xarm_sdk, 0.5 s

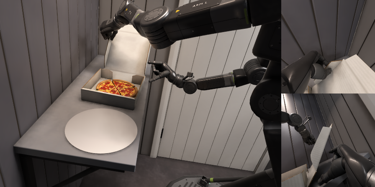R 512 -46 853, 67 72 -17, 64 -46 61, 66, tips 15 -9 124, 15 101 125, 6 44 74, -10 40 66, -21 39 60. L 716 29 979, 25 -46 -85, -89 -46 -1, 0, tips 15 -45 123, 16 -58 125, 7 -45 64, -10 -42 56, -22 -42 51. Base. Camera -22 789 1248, 50 -73 -47, -78 -61 12
right.set_servo_cartesian([511.7, -46.2, 852.8, 105.2, -50.5, 125.3])
right.set_gripper_position(588)
right.move_thumb(15.2, -9.3, 123.9)
right.move_index(15.4, 100.7, 125.4)
right.move_middle(6.0, 43.5, 74.0)
right.move_ring(-9.6, 40.5, 66.1)
right.move_little(-21.4, 39.2, 59.8)
left.set_servo_cartesian([715.8, 29.0, 978.5, -179.2, -32.0, -62.8])
left.set_gripper_position(0)
left.move_thumb(15.4, -44.8, 122.8)
left.move_index(15.9, -57.9, 124.9)
left.move_middle(6.6, -45.1, 63.6)
left.move_ring(-9.6, -42.0, 55.7)
left.move_little(-21.9, -42.0, 50.5)
base.move(0.0, 0.0, 0.0)

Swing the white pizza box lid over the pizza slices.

right.set_servo_cartesian([557.0, -17.6, 855.1, 104.8, -46.9, 125.9])
right.set_gripper_position(590)
right.move_thumb(15.0, -9.0, 124.2)
right.move_index(15.4, 102.0, 124.3)
right.move_middle(5.8, 43.8, 73.6)
right.move_ring(-9.7, 40.5, 65.6)
right.move_little(-21.2, 39.2, 59.8)
left.set_servo_cartesian([716.2, 29.7, 978.6, -179.3, -32.0, -62.8])
left.set_gripper_position(2)
left.move_thumb(16.5, -54.3, 119.0)
left.move_index(17.8, -46.5, 120.8)
left.move_middle(6.5, -45.0, 63.4)
left.move_ring(-9.8, -42.2, 55.6)
left.move_little(-21.7, -42.0, 50.4)
